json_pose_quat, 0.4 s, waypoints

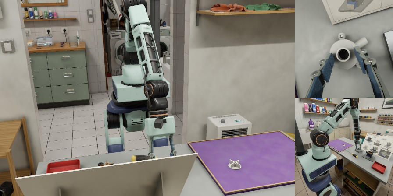R 612 -13 58, 37 0 -93, -1 -100 0, 54. Base. Camera 1452 -252 636, -92 20 -34, 22 97 -2
{"arm": {"position": [0.612, -0.013, 0.058], "rotation": [0.000, 0.982, -0.007, 0.187], "gripper": 0.054}, "base": [0.000, 0.000, 0.000]}

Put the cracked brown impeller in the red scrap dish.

{"arm": {"position": [0.611, -0.013, 0.064]}}
